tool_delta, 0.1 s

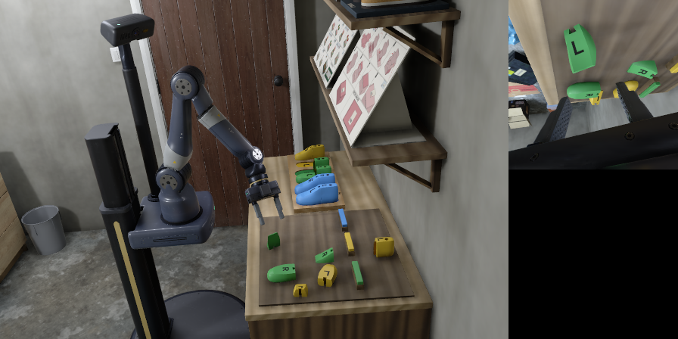R -31 881 1348, 24 77 -59, 92 0 38, 62. Base. Camera 1005, -5 45 89, 99 10 0

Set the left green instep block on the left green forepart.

R513495515493492493500 B500500500
